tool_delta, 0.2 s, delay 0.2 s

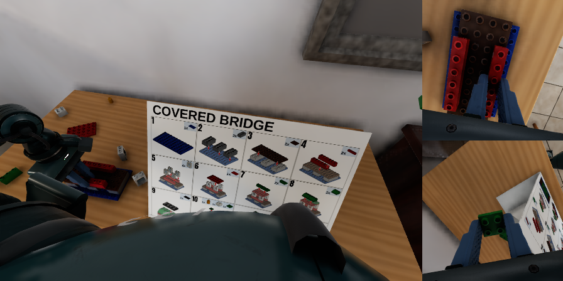R 342 180 228, 0 100 1, -52 1 -86, 31. L -333 458 245, 12 99 -2, -18 0 -98, 14. Base. Head 22 50. Camera 512, 0 77 64, 100 0 0

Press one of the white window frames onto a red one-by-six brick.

R500500500500500500469 L500500500499500500515 B500500500 E500500
